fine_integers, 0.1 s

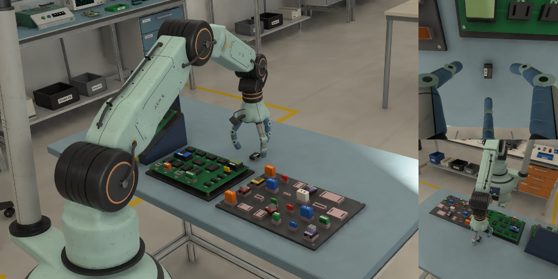R 609 147 38, 0 0 -100, 47 89 1, 94, tips 0 -60 147, 45 26 147, -46 27 147. Base. Camera -464 -789 740, 62 66 -43, 69 -71 -9
60902,14722,3826,7522,30472,73,9438,0,-5976,14655,4521,2603,14661,-4638,2695,14681,0,0,0

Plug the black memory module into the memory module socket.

60890,14728,3642,7730,30412,81,7525,0,-5176,14655,3521,2003,14161,-3638,2095,14381,24,4,-2
